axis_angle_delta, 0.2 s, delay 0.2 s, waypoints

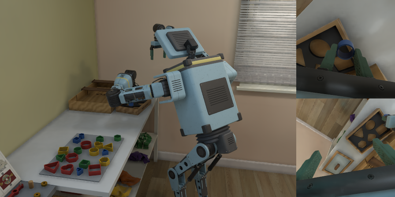R 431 20 412, 0 0 -100, 0 100 0, 110. L 458 254 99, -1 0 -100, 14 99 0, 36. Base. Camera -1164 1330 841, 75 -57 -35, -60 -80 1

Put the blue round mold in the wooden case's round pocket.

right position: 0.0 0.0 0.0; rotation: 0.08 0.90 -0.42 0.1
left position: 2.2 -4.5 -0.2; rotation: -0.02 -0.01 1.00 3.7; gripper: 3.0
base: 0.0 0.0 0.0
